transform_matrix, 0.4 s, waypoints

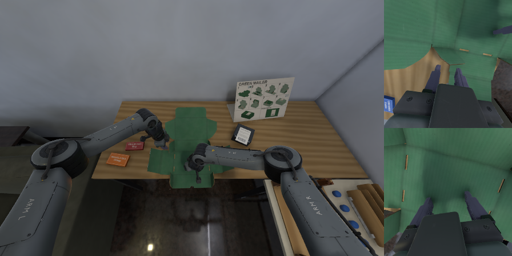R 472 1 18, 24 11 -97, 42 -91 0, 80. L 576 167 99, 6 -10 -99, -100 -2 -6, 36. Base. Head 0 57. Camera 230 0 828, 54 0 -84, 0 -100 0
right matrix: 0.874 0.425 0.235 0.472 0.410 -0.905 0.110 0.001 0.260 0.000 -0.966 0.018; gripper: 0.080
left matrix: 0.013 -0.998 0.062 0.576 -0.995 -0.019 -0.096 0.167 0.097 -0.061 -0.993 0.099; gripper: 0.036
base: 0.000 0.000 0.000
head: 0.001 1.000

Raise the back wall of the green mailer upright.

right matrix: 0.874 0.423 0.240 0.471 0.409 -0.906 0.108 0.000 0.263 0.004 -0.965 0.008
left matrix: 0.006 -0.998 0.067 0.568 -0.989 -0.016 -0.145 0.147 0.146 -0.065 -0.987 0.071; gripper: 0.000
head: 0.004 0.999
